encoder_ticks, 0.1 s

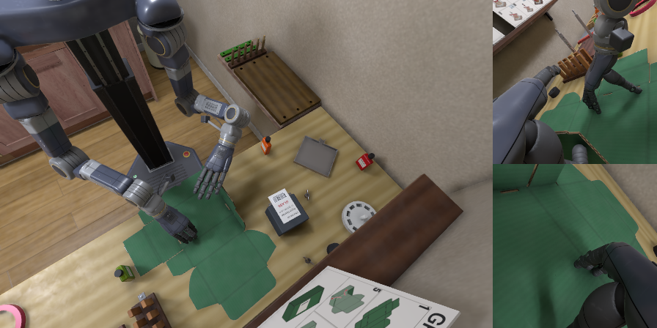R joints 7 23 -42 81 10 -59 9, 516 6 13, 3 1 -100, 89 46 3, 96, tips 15 -14 122, 20 100 126, 3 109 123, -12 105 122, -28 103 103. L joints 35 10 -15 107 57 -90 -58, 446 165 142, 23 -29 -93, -56 74 -37, 96, tips 16 -21 107, 27 -144 97, 5 -154 102, -18 -145 98, -38 -123 85. Torso joints 658. Base. Camera 755 65 953, -34 27 -90, 49 87 7
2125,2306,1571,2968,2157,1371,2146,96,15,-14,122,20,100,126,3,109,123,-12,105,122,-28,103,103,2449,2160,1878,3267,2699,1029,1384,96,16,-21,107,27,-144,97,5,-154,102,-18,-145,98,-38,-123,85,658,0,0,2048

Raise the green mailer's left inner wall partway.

2127,2293,1568,2934,2160,1397,2136,88,15,3,126,20,97,127,4,100,125,-13,105,122,-28,103,103,2445,2163,1876,3265,2697,1034,1391,96,16,-21,106,27,-143,97,5,-153,102,-18,-144,98,-38,-123,86,656,0,0,2048
